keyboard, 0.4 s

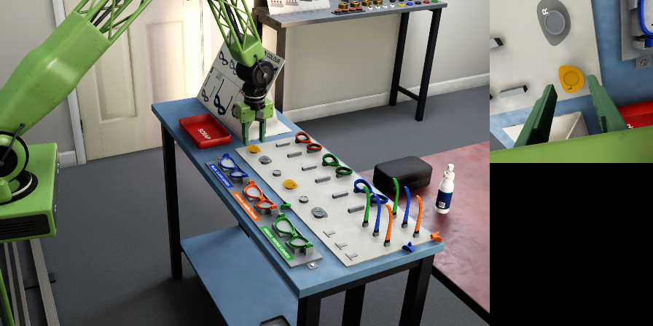R 34 817 1604, 0 100 0, -91 0 -42, 46. Base. Camera 1705, 0 49 87, 100 -1 0

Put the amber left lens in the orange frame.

> f8 s1
